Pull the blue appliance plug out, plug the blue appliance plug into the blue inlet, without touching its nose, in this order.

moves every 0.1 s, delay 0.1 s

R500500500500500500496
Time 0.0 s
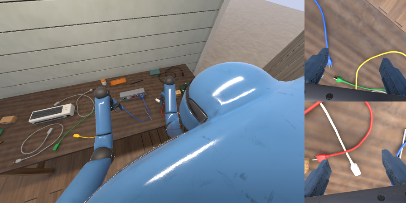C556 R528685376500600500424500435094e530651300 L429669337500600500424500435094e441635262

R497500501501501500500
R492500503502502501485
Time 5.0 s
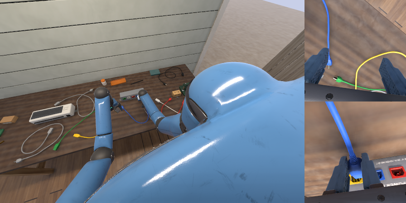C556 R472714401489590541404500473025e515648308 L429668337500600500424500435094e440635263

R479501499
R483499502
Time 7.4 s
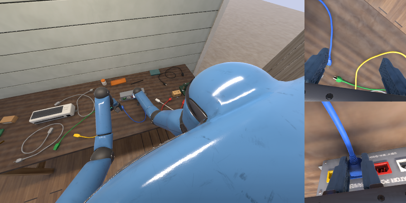C555 R461714408488591541404500473025e507642317 L429668337500600500424500435094e440635264

R496497514
R498498510502500501500
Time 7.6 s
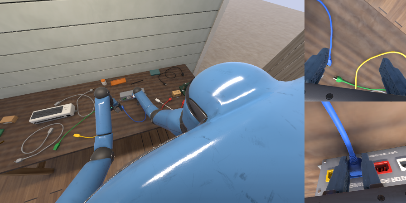C556 R461714408489591541404500473025e507642318 L429668337500600500424500435094e440635263

R499499505
R499499505501500501500
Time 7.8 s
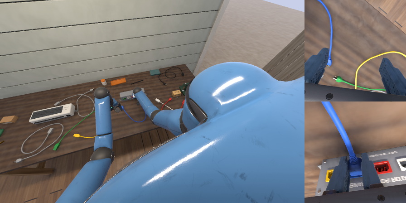C556 R461714407489591541404500473025e507642317 L429668337500600500424500435094e441635263

hold
R499499505
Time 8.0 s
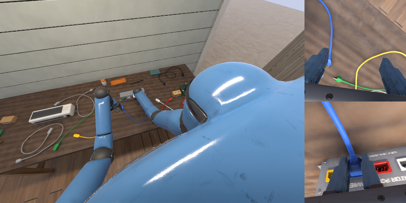C556 R462714407488591541404500473025e508642316 L429668337500600500424500435094e441635262

hold
hold
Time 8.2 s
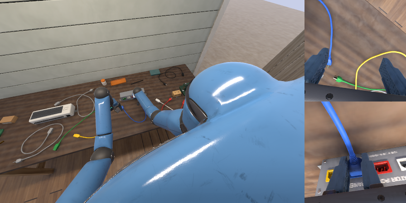C556 R461714407488591541404500473025e508642316 L429668337500600500424500435094e441635263

R500499502
R501500499
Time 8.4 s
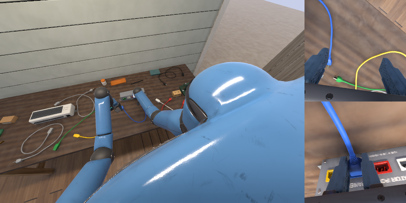C556 R462714407488591541404500473025e508642316 L429668337500600500424500435094e441635262

R501500498
hold
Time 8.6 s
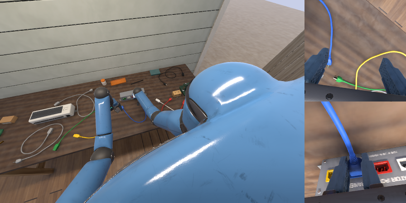C556 R462714406488590541404500473025e508643314 L430669337500600500424500435094e441635261

hold
R500500500500500500521
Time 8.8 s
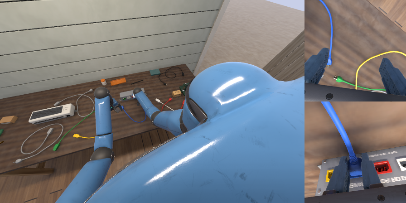C556 R462714406488590541404500473025e508643314 L429669337500600500424500435094e441635262

R500500501
hold
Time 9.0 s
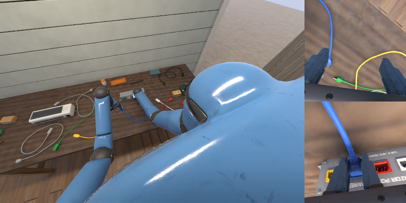C556 R461714406488590541404500473025e508643315 L429668337500600500424500435094e441635262

R500499501501500500528
R501494499
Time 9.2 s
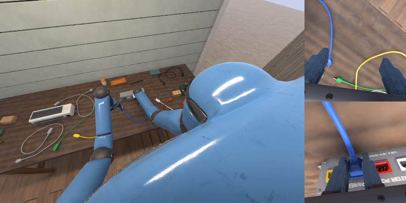C556 R462714407488590541404500473034e508642315 L429668337500600500424500435094e441635262

R501487497500500500530
R502478492
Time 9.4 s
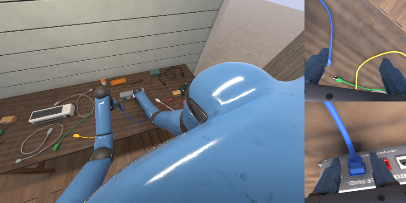C556 R462712406488590542404500473060e509643314 L429669337500600500424500435094e441635262

R503468488500500500527
R505461482
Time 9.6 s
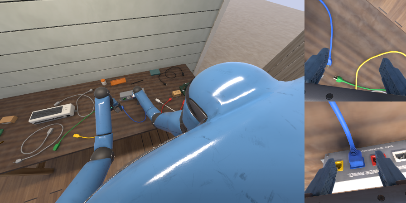C556 R462706404488590542404500473078e510644312 L429669337500600500424500435094e441635262

R506458477
R507463476
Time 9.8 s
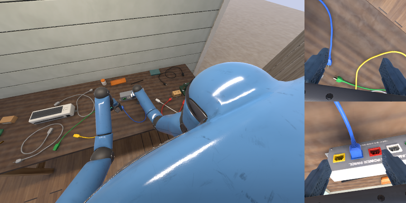C556 R464697400488590542404500473094e512646308 L429669337500600500424500435094e441635262

R506470478
R505480483
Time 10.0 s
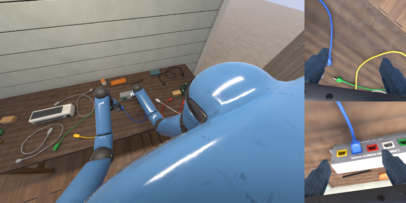C556 R465690395488590542404500472094e514648304 L429668337500600500424500435094e441635262

R503488490
R501495496
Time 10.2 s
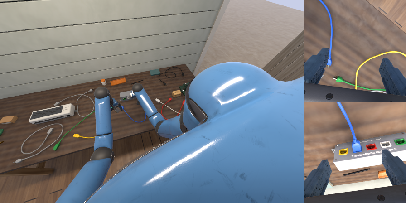C556 R466686391488590542404500472094e515649301 L429668337500600500424500435094e441635262

hold
hold
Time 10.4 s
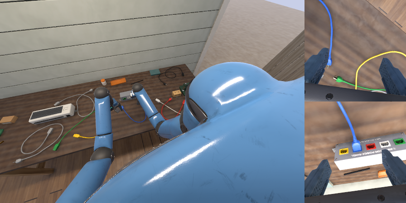C556 R466685391488590542404500473094e515650301 L429668337500600500424500435094e441635262

hold
hold
R500499499
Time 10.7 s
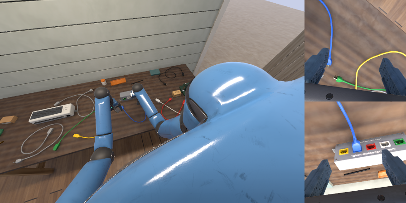C556 R466685391488590542404500473094e515650301 L429668337500600500424500435094e441635262

hold
hold
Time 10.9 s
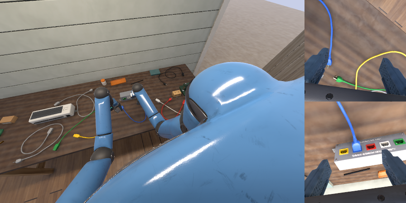C556 R466685391488590542404500473094e515650301 L429668337500600500424500435094e441635262

hold
hold
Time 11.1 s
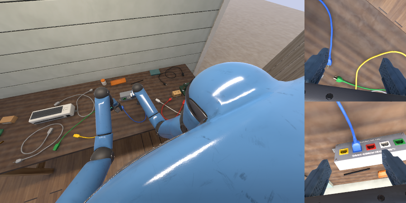C556 R466685391488590542404500473094e515650301 L429668337500600500424500435094e441635262

hold
hold
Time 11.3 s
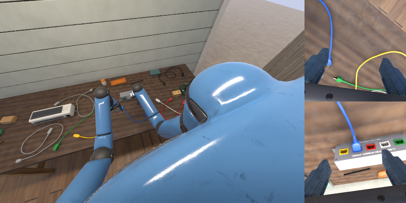C556 R466685391488590542404500473094e515650301 L429669337500600500424500435094e441635262

hold
hold
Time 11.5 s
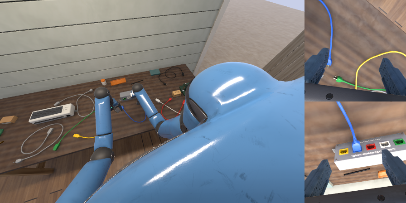C556 R466685391488590542404500473094e515650301 L429669337500600500424500435094e441635262

done
